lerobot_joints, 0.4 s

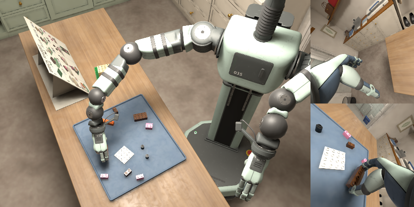R joints 64 64 100 58 44 -19 -125, 531 -458 51, -2 -1 -100, 84 53 -2, 57, tips 13 4 105, 20 74 105, 6 74 105, -8 35 47. L joints 152 4 31 94 32 -22 -2, 570 90 391, 0 0 -100, -100 0 0, 81, tips 13 10 103, 18 -89 104, 3 -89 105, -11 -90 102. Torso joints 793. Base. Camera 996 -12 1280, -53 -23 -82, -41 91 0
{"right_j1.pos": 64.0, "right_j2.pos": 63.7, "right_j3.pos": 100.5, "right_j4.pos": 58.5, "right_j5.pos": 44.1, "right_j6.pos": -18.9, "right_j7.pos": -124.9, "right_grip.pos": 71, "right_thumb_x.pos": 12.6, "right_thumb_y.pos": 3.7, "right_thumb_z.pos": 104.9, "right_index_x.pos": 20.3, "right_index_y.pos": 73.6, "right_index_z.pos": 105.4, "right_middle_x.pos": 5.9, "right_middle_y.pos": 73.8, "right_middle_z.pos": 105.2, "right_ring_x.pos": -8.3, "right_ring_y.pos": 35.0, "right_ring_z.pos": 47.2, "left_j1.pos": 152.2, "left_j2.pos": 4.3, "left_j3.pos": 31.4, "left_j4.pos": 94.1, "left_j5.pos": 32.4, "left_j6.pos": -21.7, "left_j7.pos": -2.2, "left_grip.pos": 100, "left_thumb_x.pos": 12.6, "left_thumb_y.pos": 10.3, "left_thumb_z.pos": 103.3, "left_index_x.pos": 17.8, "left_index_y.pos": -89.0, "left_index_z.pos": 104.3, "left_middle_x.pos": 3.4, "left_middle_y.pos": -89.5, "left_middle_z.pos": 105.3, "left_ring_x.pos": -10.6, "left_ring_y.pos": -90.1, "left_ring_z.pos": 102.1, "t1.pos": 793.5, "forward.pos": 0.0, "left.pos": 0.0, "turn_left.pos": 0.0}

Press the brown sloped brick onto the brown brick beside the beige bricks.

{"right_j1.pos": 52.8, "right_j2.pos": 79.9, "right_j3.pos": 105.7, "right_j4.pos": 87.7, "right_j5.pos": 32.0, "right_j6.pos": 8.4, "right_j7.pos": -88.4, "right_grip.pos": 53, "right_thumb_x.pos": 15.4, "right_thumb_y.pos": 40.5, "right_thumb_z.pos": 97.7, "right_index_x.pos": 18.8, "right_index_y.pos": 53.9, "right_index_z.pos": 103.3, "right_middle_x.pos": 4.9, "right_middle_y.pos": 54.5, "right_middle_z.pos": 101.2, "right_ring_x.pos": -8.3, "right_ring_y.pos": 36.0, "right_ring_z.pos": 47.2, "left_j1.pos": 152.0, "left_j2.pos": 4.2, "left_j3.pos": 31.3, "left_j4.pos": 93.8, "left_j5.pos": 32.3, "left_j6.pos": -21.7, "left_j7.pos": -2.3, "left_grip.pos": 100, "left_thumb_x.pos": 12.6, "left_thumb_y.pos": 10.3, "left_thumb_z.pos": 103.3, "left_index_x.pos": 17.8, "left_index_y.pos": -89.0, "left_index_z.pos": 104.3, "left_middle_x.pos": 3.4, "left_middle_y.pos": -89.5, "left_middle_z.pos": 105.3, "left_ring_x.pos": -10.6, "left_ring_y.pos": -90.1, "left_ring_z.pos": 102.1, "t1.pos": 793.6, "forward.pos": -0.1, "left.pos": 0.0, "turn_left.pos": 0.0}
